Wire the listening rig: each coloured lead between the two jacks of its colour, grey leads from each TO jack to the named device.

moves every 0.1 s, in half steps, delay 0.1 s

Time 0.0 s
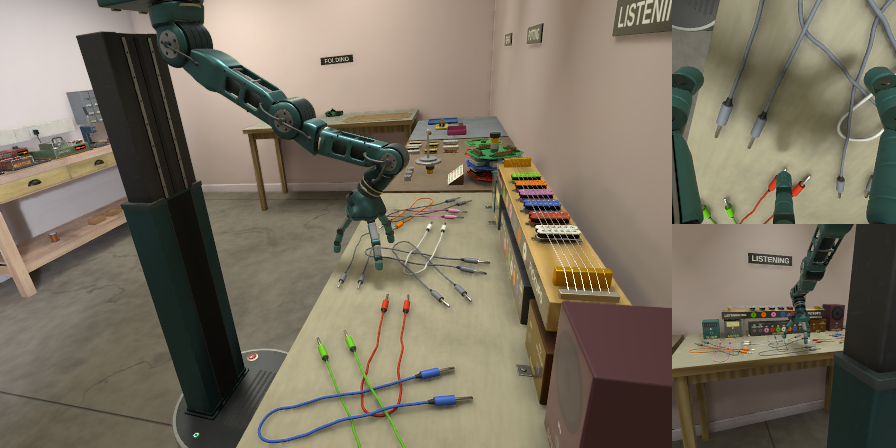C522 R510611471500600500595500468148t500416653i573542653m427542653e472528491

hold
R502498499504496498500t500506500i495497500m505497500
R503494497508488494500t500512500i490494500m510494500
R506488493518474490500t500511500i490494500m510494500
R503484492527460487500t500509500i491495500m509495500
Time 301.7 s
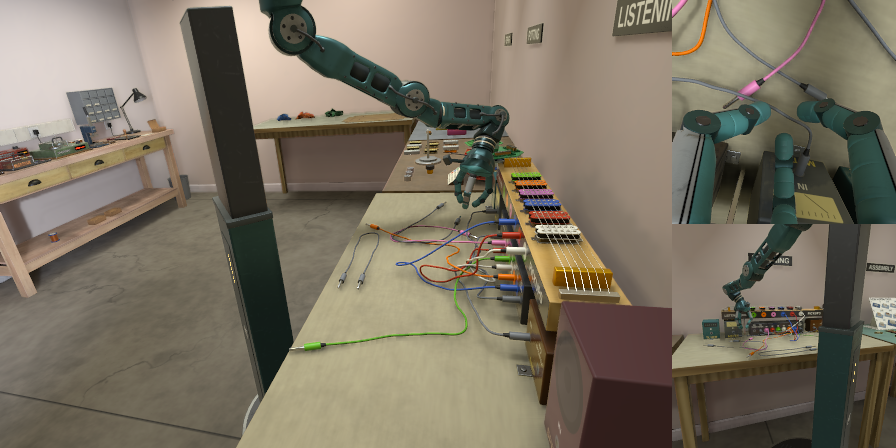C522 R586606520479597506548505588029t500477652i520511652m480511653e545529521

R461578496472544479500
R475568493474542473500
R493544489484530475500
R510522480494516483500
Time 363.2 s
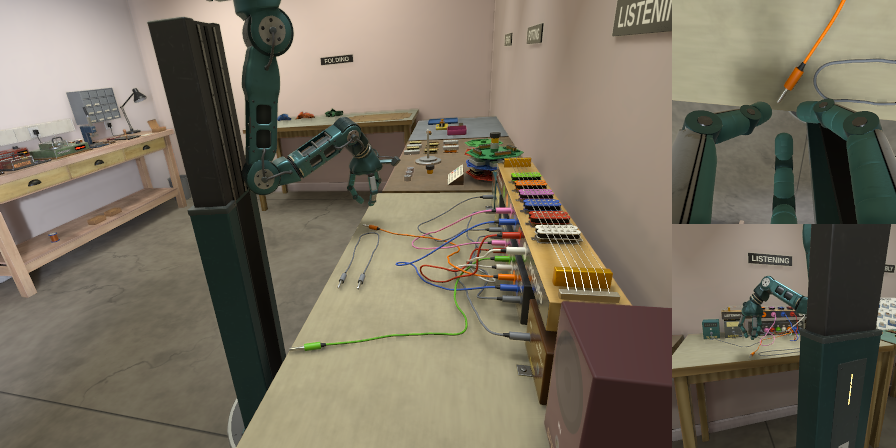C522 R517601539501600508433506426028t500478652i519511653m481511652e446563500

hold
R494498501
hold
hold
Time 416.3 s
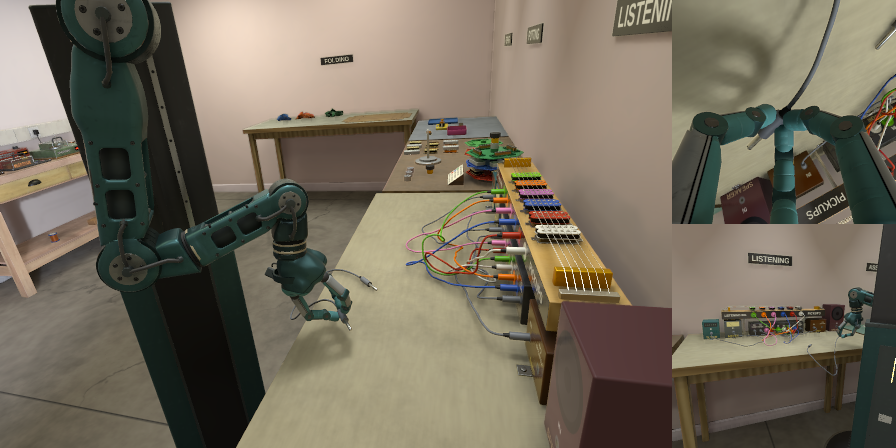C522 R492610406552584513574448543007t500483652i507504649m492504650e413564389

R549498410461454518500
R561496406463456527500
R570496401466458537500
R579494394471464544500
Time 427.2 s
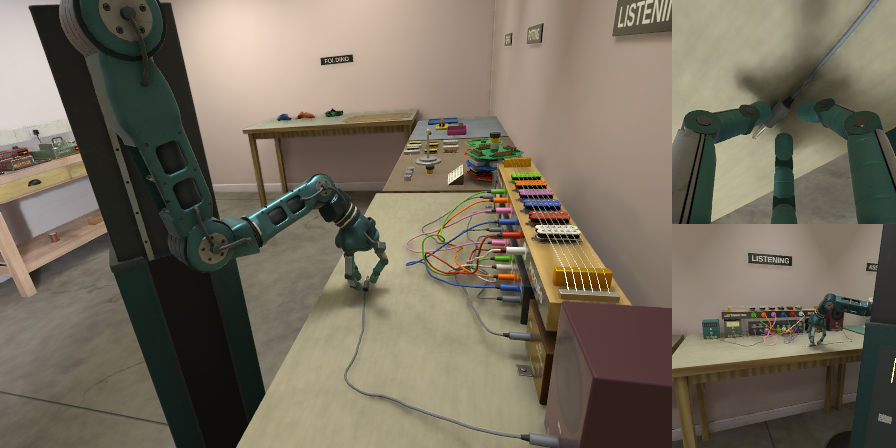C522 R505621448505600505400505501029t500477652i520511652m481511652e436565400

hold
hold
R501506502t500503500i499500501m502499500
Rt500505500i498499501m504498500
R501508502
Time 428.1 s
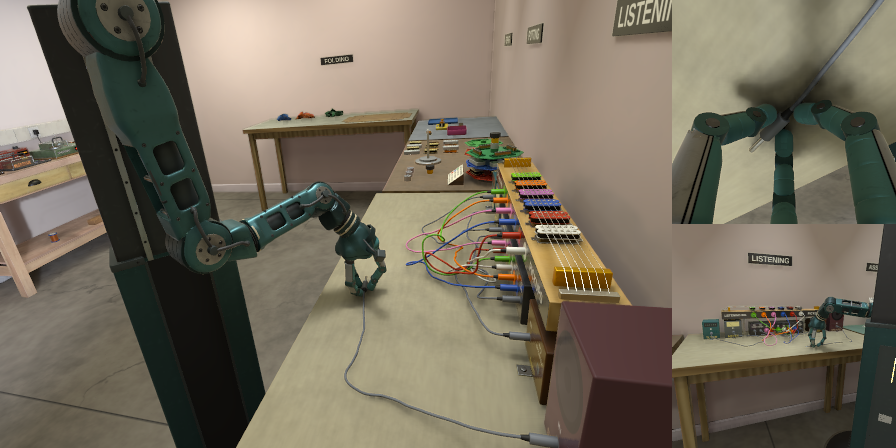C522 R504622448506600504400506500019t500484653i517510652m485509653e436565400

R501510502
R501510502500502500500i497498501
Rt500505498i498499499m505497498
Rt500513494i489494494m514492493
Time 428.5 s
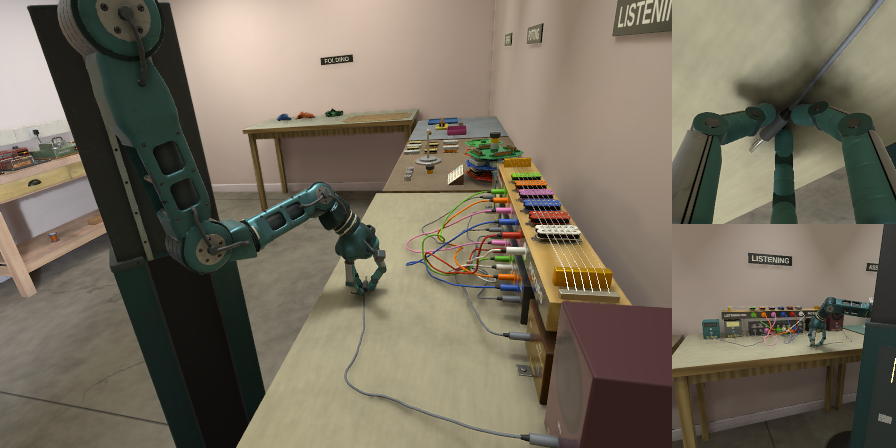C522 R504622448506600504400506501018t500482653i514508651m485509652e436565400

R501504502t500519490i482489488m522487487
R498486501t500520489i480489487m522487485
R500464497500502500500i484491489m521488486
R513440477500516500500
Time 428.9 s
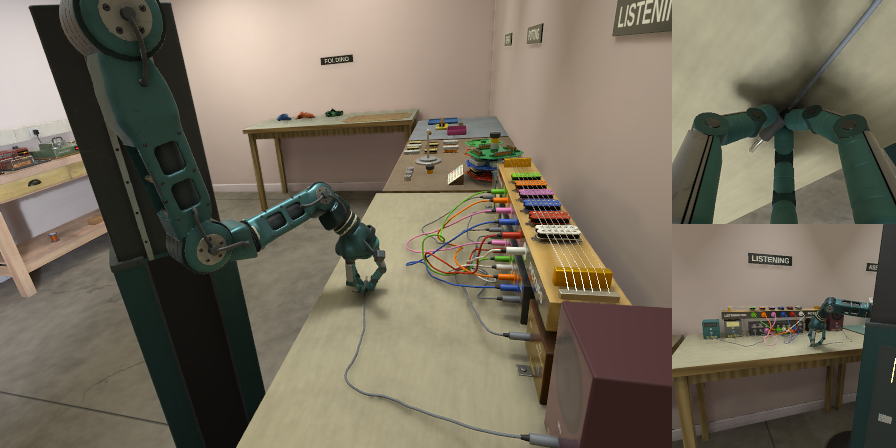C522 R504621448506600504400506501008t500483652i508504648m491505650e435565400

R525432447501534502500i486492491
R539450418501554502500
R549478397501570502500
R554494388501576502500
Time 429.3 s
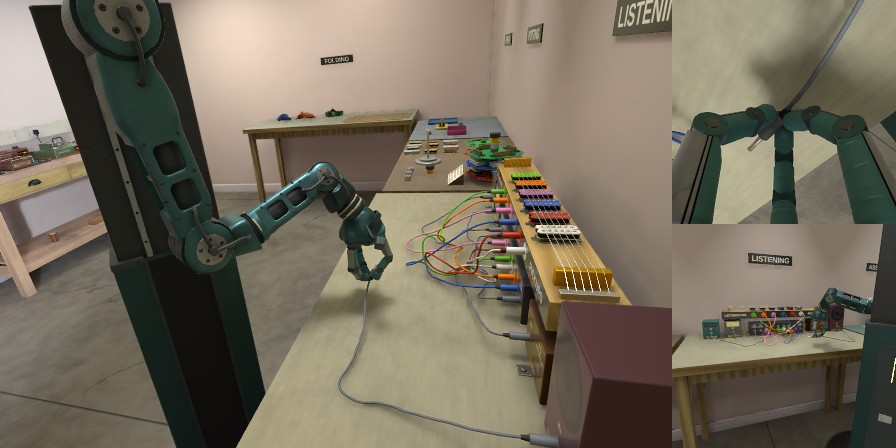C522 R510610436506600504404505529007t500483652i507504648m492505649e438565400

R556496387501578502500
R556496387501578502500
R555496385500578500500
R555496385500578500500
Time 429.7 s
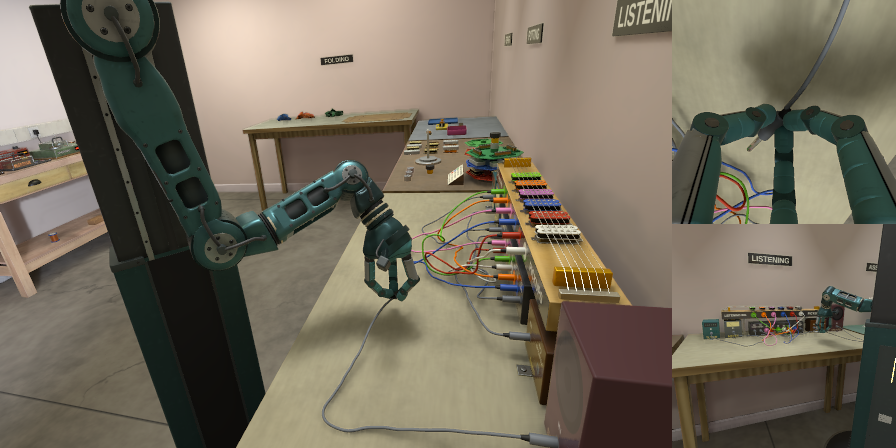C522 R522609412507600502434503575007t500483652i507504648m492505649e447563400

R555496385500578500500
R555496385500578500500m516490488
R555498390500574500500
R561510403500562497500
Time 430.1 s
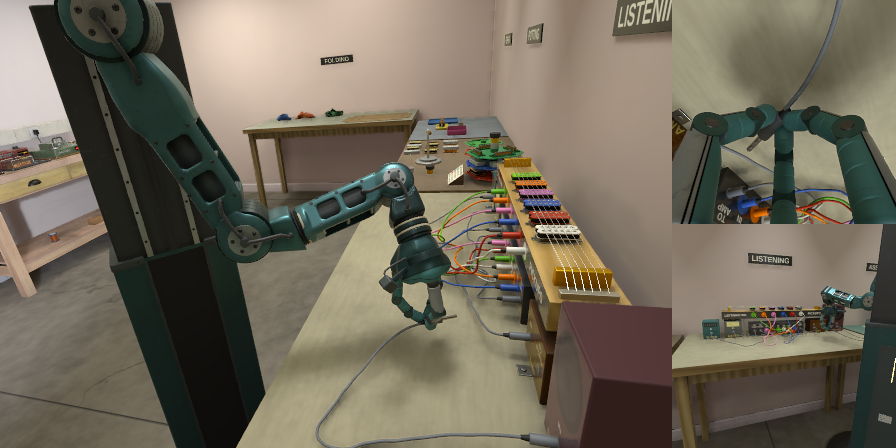C522 R533608389507600500483501599007t500483652i507504648m492505649e463558397

R565522421500548497500
R553528451500528500500
R537522479
R518514496
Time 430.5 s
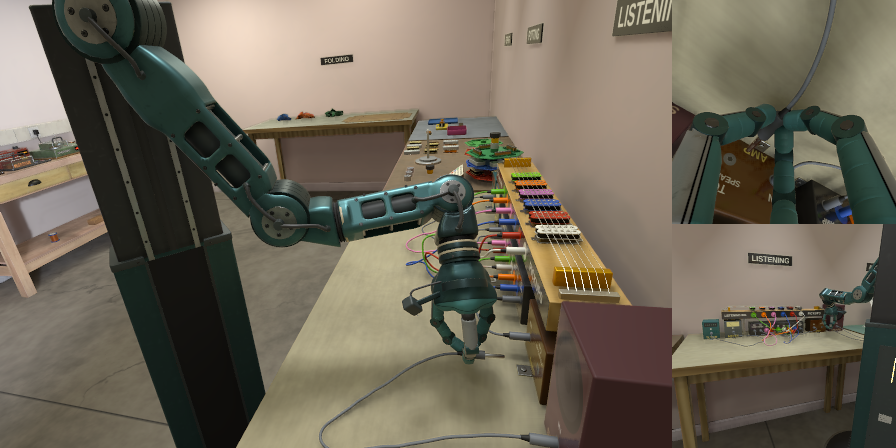C522 R544613375507600499513501599007t500483652i507504648m492505649e477550393

hold
R498500501
hold
hold
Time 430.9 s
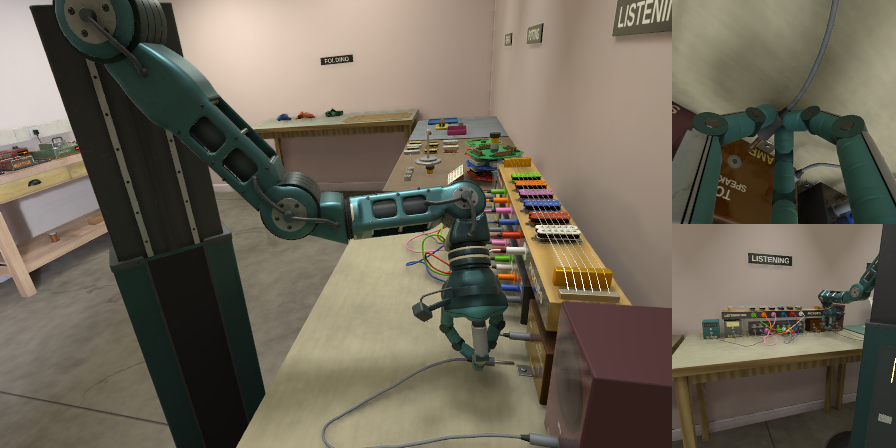C522 R546614374507600498512501599007t500483652i507504648m492505649e478550393

hold
hold
R522502493
R542504485500498503500
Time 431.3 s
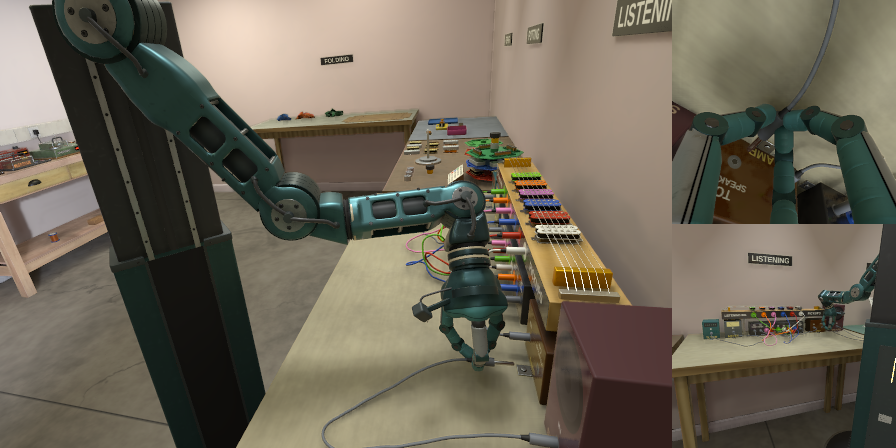C522 R546614374507600498512501599007t500483652i507504648m492505649e480549393

R548502483
R540500486500500500500
R533498490499500496500
R526498494498500491500
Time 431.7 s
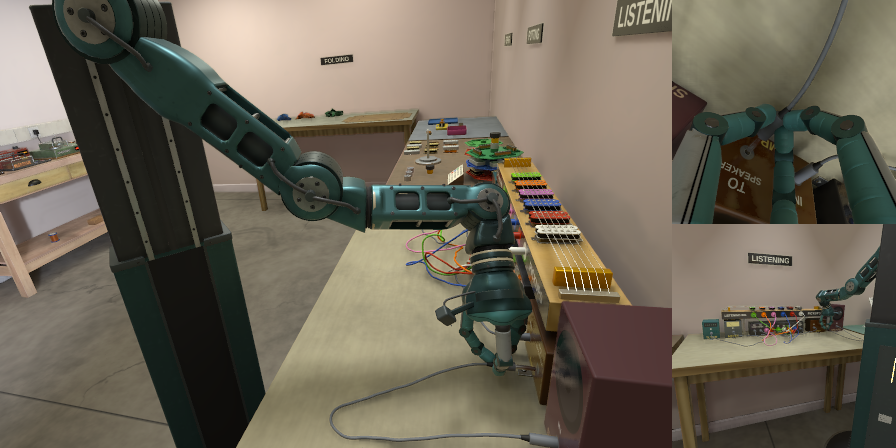C522 R555614371506600498512501599007t500483652i507504648m492505649e490540392

R515498496
Ri487491490m516490489
hold
hold
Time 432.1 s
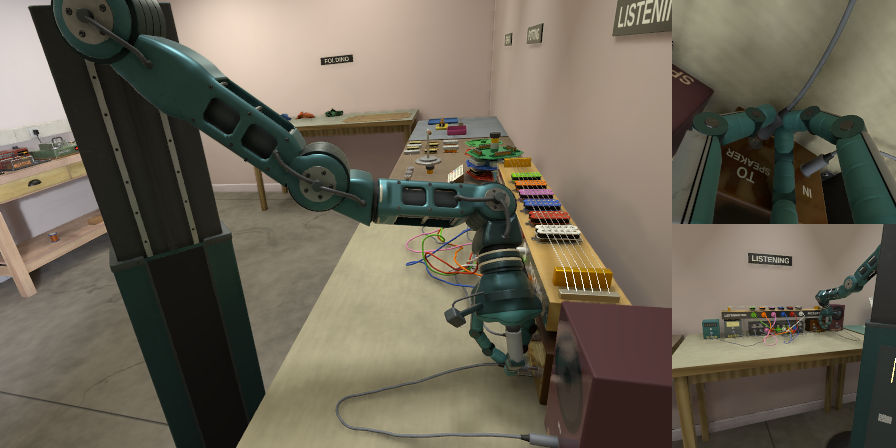C522 R557614371509600497512502599007t500483652i507504648m492505649e491539392

hold
hold
R500498500t500512495i493495495m509494494
R497500500t500501500i499500500m501499500
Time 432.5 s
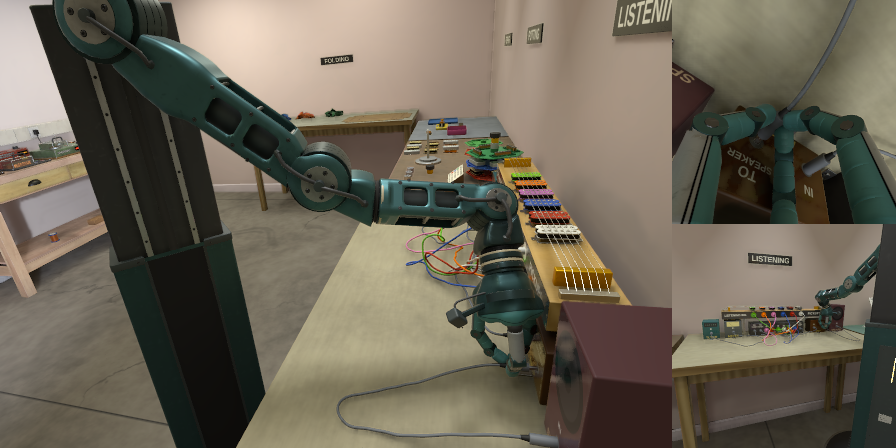C522 R558614371509600497512502599007t500483652i507504648m492505650e491539392

R497502500499500498500t500499500i501500500m499500500
R497502500498500497500t500499499i502501500m499501500
R497502502495500491500t500499499m498501500
R496502501492500483500
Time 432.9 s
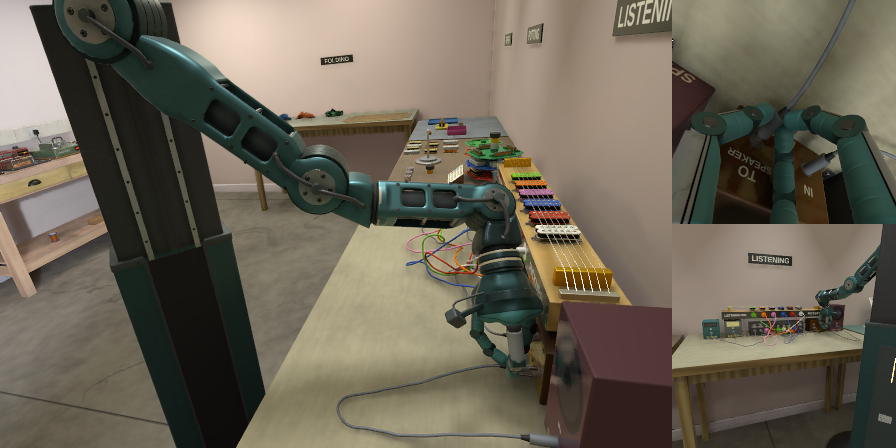C522 R557614371511599496512503599011t500480653i508505648m491505650e488541392

R494504502489500476500i501501500m499501500
R494506502486500470500
R494508505484498467500
R495508504485498468500
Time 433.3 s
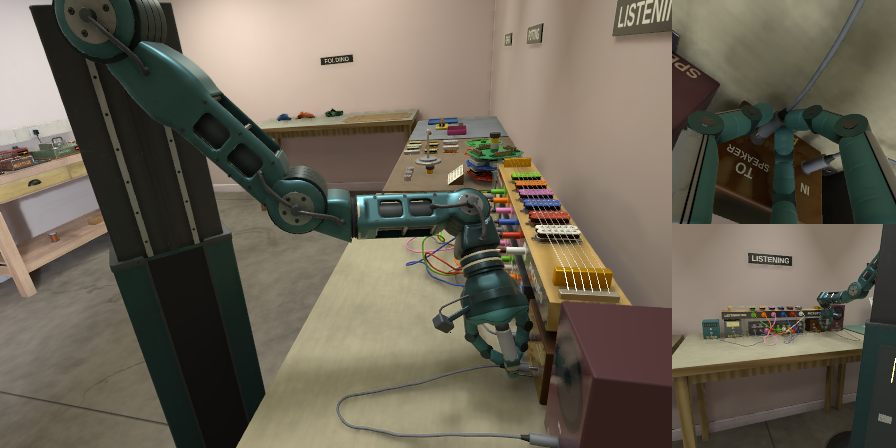C522 R557615371529595488512509599012t500479653i509505648m489506650e476551395

R496506501492500481500i502501501
hold
R502500499499500498500
hold
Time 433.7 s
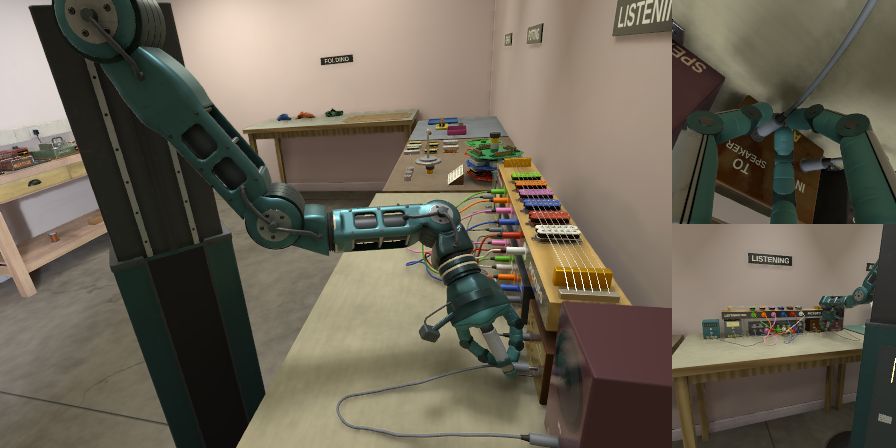C522 R557616371540590483513512598014t500479653i510506648m489506650e471554395

hold
R502500499i505503505m498501503
R503500498501498502500i503502504m500500503
Ri501501503
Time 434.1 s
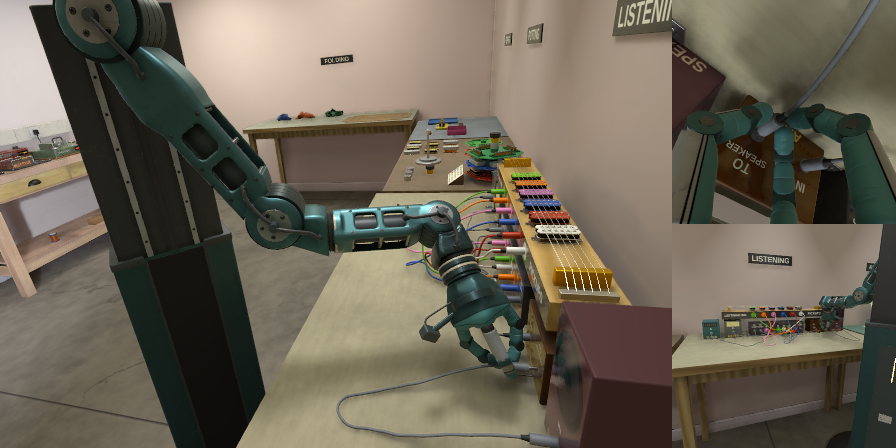C522 R557616371540590483513513598017t500479653i513508651m488507651e471554395

Ri497498500m504498500
Ri496497500m500500499
Ri496497500
Ri496498500m499500500
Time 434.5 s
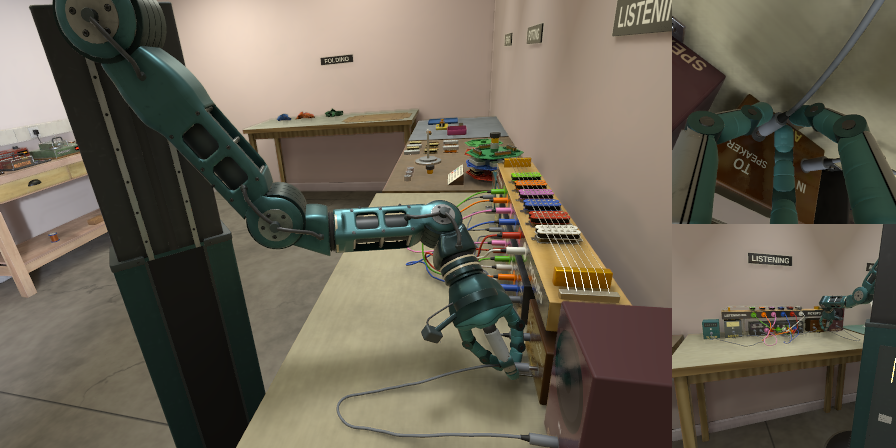C522 R557616371539590484512512598015t500479653i511506652m489506653e472554395

Ri495497500
R503498500502500503500i497499500
R508496501502502506500t500508497i490494494m510494495
R514496499t500514494i484491488m517490489
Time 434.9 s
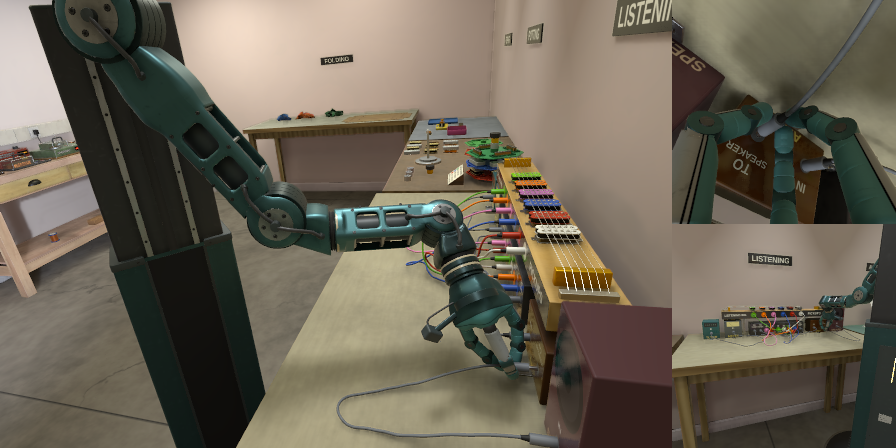C522 R557615371538591485512512599013t500479653i509505653m488507653e472554395

R520500497t500516493i481489486m518490488
R523498494500500500500t500517491i479488484m518490487
R528496493t500520490i477486482m519489486
R526496494t500522488i475485479m521488484
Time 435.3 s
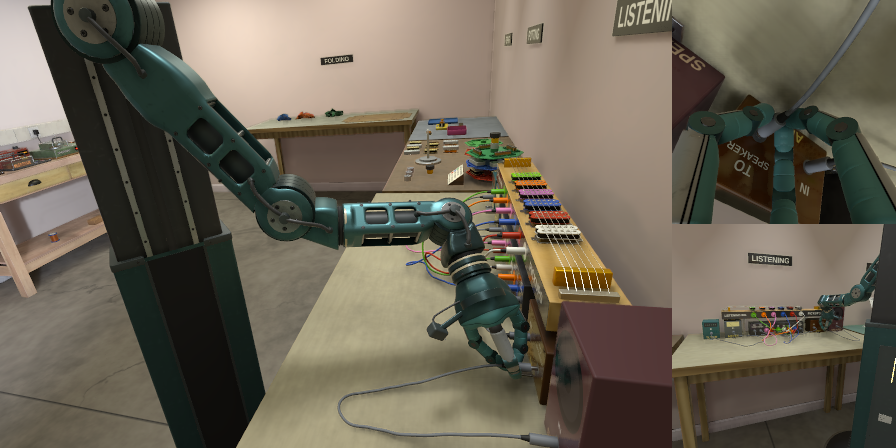C522 R559616371535592484513512598008t500481652i507504652m492504650e477550395

Ri474484478m522488483
Rt500523488m522488484
hold
R512496498
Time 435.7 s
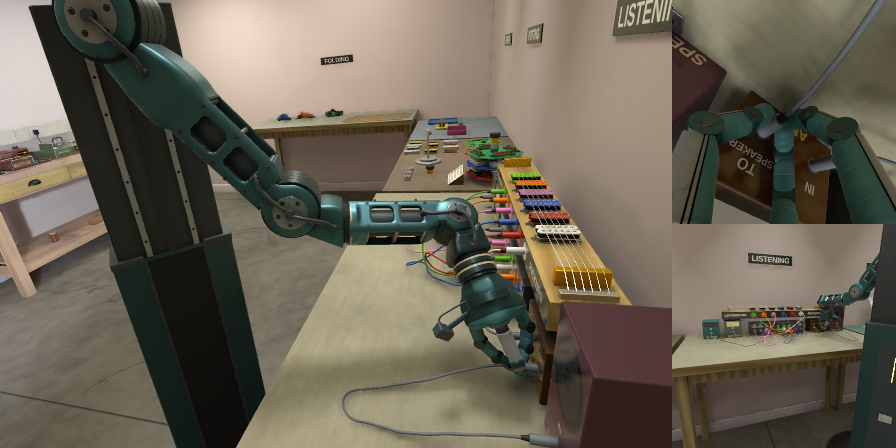C522 R560616370536592484513512598007t500481652i507504651m493504650e478550395

R518498496
R521498494i475484479
R519498495i475484479
R519498495i475484479m521488485
